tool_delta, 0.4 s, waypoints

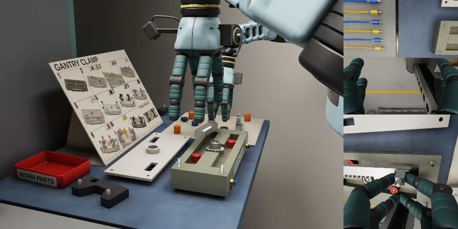R 130 262 942, -10 96 -27, 32 29 90, 8, tips 19 -12 130, 19 13 130, -19 3 130, -19 -6 130. L 43 132 551, 0 100 0, 33 0 94, 112, tips 19 66 131, 19 -66 131, -19 -66 131, -19 66 131. Base. Camera 370, 0 26 96, 100 0 0

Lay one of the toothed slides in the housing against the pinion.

R501497501487500501492t500525486i499458465m500461464r500539466 L500500500500500500500 B500500500
